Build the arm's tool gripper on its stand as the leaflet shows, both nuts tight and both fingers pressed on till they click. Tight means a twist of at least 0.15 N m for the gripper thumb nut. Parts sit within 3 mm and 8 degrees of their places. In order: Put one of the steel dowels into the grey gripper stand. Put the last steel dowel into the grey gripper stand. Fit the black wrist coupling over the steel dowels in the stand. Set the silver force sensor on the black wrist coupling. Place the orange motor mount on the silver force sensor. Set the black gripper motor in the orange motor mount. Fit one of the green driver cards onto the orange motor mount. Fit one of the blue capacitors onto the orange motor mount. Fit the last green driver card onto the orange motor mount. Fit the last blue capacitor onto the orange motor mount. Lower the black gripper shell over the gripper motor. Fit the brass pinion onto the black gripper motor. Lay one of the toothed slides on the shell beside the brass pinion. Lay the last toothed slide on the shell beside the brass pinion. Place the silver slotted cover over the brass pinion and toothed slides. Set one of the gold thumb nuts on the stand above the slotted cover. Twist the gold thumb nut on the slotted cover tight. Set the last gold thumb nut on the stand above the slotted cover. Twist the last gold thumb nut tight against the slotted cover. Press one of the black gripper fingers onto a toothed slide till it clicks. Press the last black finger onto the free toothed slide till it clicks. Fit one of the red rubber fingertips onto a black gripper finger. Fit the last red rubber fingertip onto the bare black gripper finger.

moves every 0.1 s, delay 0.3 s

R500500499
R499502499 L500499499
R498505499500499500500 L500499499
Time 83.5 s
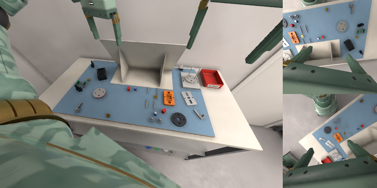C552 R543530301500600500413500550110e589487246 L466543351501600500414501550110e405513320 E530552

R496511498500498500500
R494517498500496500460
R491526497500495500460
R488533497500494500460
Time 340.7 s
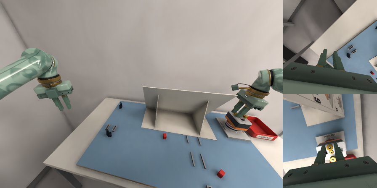C531 R630593347490599502520500598027e628543274 L410574338501600500593499538020e387543273 E492531

hold
hold
hold
R499500499
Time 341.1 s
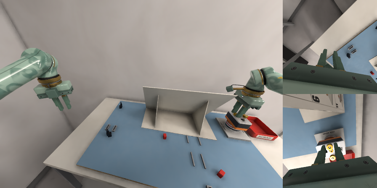C531 R631593347501600500520500598027e627541274 L410574338501600500593499538020e387543273 E492531

hold
hold
R500500499
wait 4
R500499500499512500473
R500499500499534500500
R499499499500551500500
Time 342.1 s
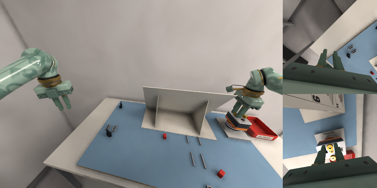C531 R631594347501600500520500598027e628541274 L410574338501600500593499538020e387543273 E492531

R499499499500556499500
R499499499500549500500
R499499499500534500500
R499499499500523500500
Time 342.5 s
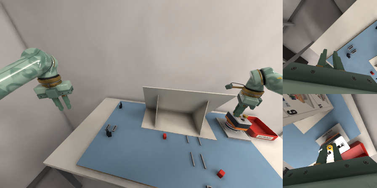C531 R631594347501600499566500575019e627542274 L410574338501600500593499538020e387543273 E492531

R499499499500519500500
R499499499500519500500
R500499499500518500500
R500499499500526500500
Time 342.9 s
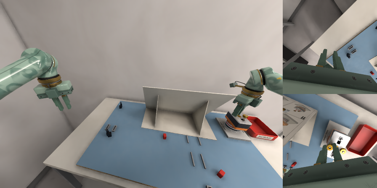C531 R631594347501600499593499536019e627543274 L410574338501600500593499538020e387543273 E492531

R499499499500541500500
R499499499500552500500
R499499499500556500500
R500499499500549500500
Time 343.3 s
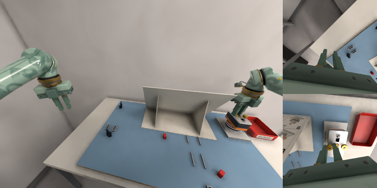C531 R631594347501600499600499502019e627543274 L410574338501600500593499538020e387543273 E492531

R500499499500534500500
R500499499500523500500
R500499499500519500500
R499499499500518500500
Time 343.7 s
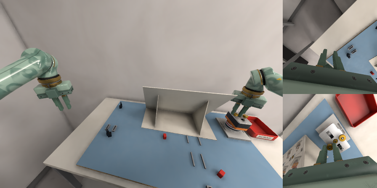C531 R631594347501600500576499435019e627545274 L410574338501600500593499538020e387543273 E492531

R499499500500518500500
R499499500500527500500
R500499499500542500500
R500499499500552500500
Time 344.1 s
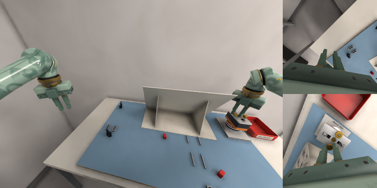C531 R631594347501600499555499416019e627545274 L410574338501600500593499538020e387543273 E492531

R500499499500555500500
R500499499500548500500
R500499500500534500500
R500499500500523500500
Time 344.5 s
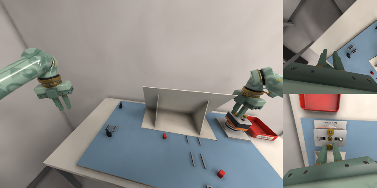C531 R631594347501600499496499400019e627546274 L410574338501600500593499538020e387543273 E492531

R500499500501519500500
R500499499501519500500
R500499499500519500500
R500499499500527500500
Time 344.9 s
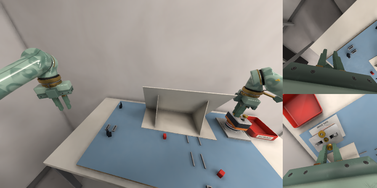C531 R631594347501600499451500413019e627547275 L410574338501600500593499538020e387544273 E492531

R500499500500541500500
R500499500500543500500
R500499500500533500500
R500499499500523500500
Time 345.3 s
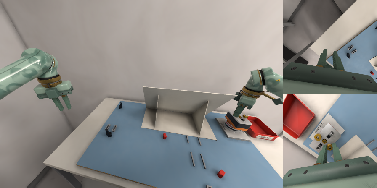C531 R631594347501600500423500436019e627548275 L410574338501600500593499538020e387543273 E492531

R500499499500519500500
R500499499500519500500
R500499499500499500500
hold
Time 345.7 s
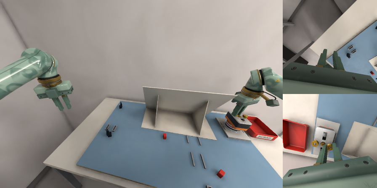C531 R631594347501600500403501476019e627549275 L410574338501600500593499538020e387543273 E492531

R500499499500494500500
hold
hold
R500499499500500500514
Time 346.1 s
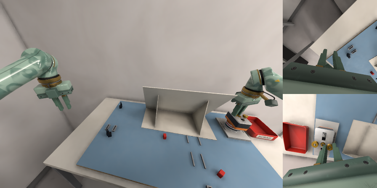C531 R631594347501600500402501479019e627549275 L410574338501600500593499538020e387543273 E492531

R500499499500500500507
hold
hold
R500500500500499500500
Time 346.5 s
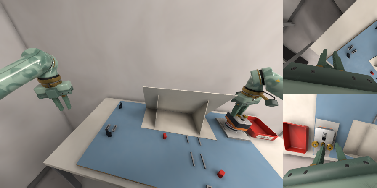C531 R631594347501600500402501479033e627549275 L410574338501600500593499538020e387543273 E492531

R500500500500482500500
R500499499500462500500
R500499499500450500500
R500499499500446500500
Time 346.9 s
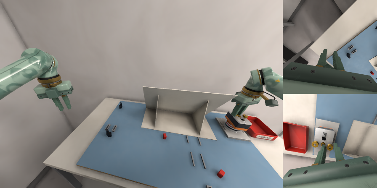C531 R631594347501600499403501476026e627549275 L410574338501600500593499538020e387543273 E492531

R500500500500446500500
R500500500500446500500
R500500499500447500500
R500499499500446500500
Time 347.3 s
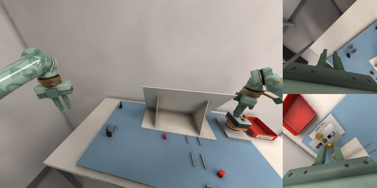C531 R631594347501600499443500418026e627548275 L410574338501600500593499538020e387543273 E492531

R500499499500446500500
R500499500500447500500
R500499500500446500500
R499500500500446500500
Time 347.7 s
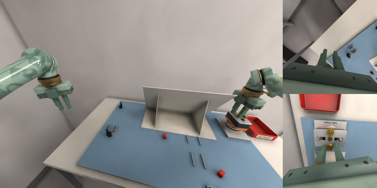C531 R631594347501600499517499402026e627547275 L410574338501600500593499538020e387544273 E492531

R500500499500447500500
R500500499500447500500
R500499499500446501500
R500499499500446500500
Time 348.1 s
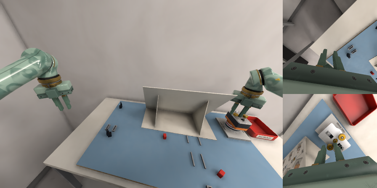C531 R630594347501600499582498442026e627545275 L410574338501600500593499538020e387543273 E492531

R500499500500446500500
R500500500500447500500
R500500500500447501500
R500499499500446501500
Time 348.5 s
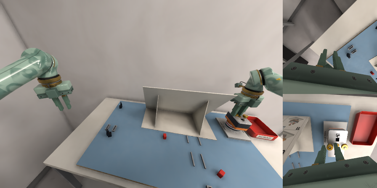C531 R631594347501600499599499517026e627544274 L410574338501600500593499538020e387543273 E492531

R500499499500446500500
R500499499500449500474
R500499500500482500500
R499500499500524500500
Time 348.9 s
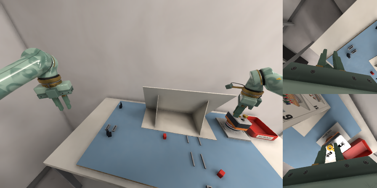C531 R631594347501600499559500581026e627543274 L410574338501600500593499538020e387543273 E492531

R499500499500550500500
R499500499500557500500
R499500499500558500500
R500500499500557500500
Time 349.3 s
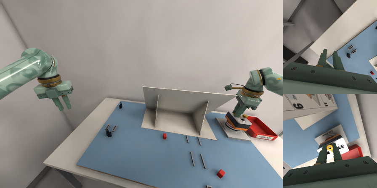C531 R631594347501600499554500584019e627543274 L410574338501600500593499538020e387544273 E492531

R500499499500557500500
R500499499500557500500
R500499499500556500500
R500499499500556500500e500499500
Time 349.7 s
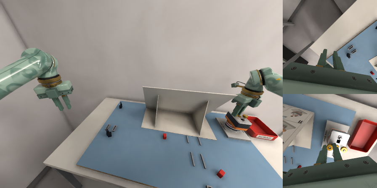C531 R631594347501600499598499517019e627544274 L410574338501600500593499538020e387543273 E492531

R500499500500557500500
R500499499500557500500
R500499499500557500500
R500499499500557500500
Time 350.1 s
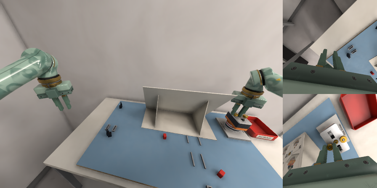C531 R631594347501600499580499440019e627545275 L410574338501600500593499538020e387544273 E492531

R500499499500557500500
R500499499500556500500
R500499499500556500500
R500499499500556500500
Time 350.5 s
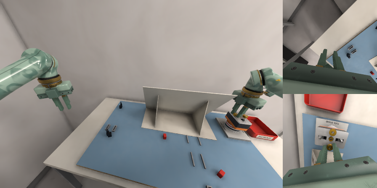C531 R631594347500600499510499401019e627546274 L410574338501600500593499538020e387544273 E492531

R500499499500556500500
R500499499500557500500
R500499499500557500500
R500499499500557500500
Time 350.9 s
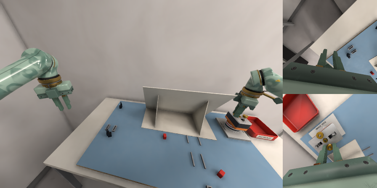C531 R631594347500600500435500424019e627548275 L410574338501600500593499538020e387544273 E492531

R500499499500556500500
R500499499500555500500
R500499499500538500500
R500499499500516500500
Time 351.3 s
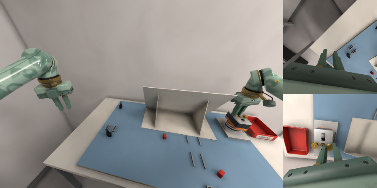C531 R631595347501600500400501497019e627550275 L410574338501600500593499538020e387544273 E492531

hold
hold
R500499499500500500500
hold
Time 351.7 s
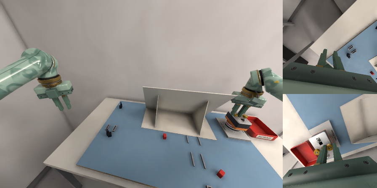C531 R631595347501600500408501540019e627551275 L410574338501600500593499538020e387544273 E492531

R500499499500500500514
R500499499500500500507
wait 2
R500499500500492500500
R500499500500471500500
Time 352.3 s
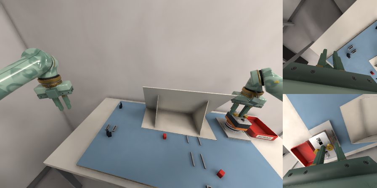C531 R631594347501600500408501540025e627551275 L410574338501600500593499538020e387544273 E492531

R499499499500452500500
R500500499500444500500
R500500499500444500500
R500499500500443500500
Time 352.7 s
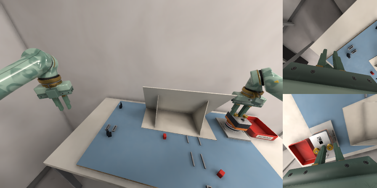C531 R631594347501600500403501523026e627551275 L410574338501600500593499538020e387544273 E492531

R500499499500444500500
R500499499500444500500
R500500499500444500500
R500500500500443500500
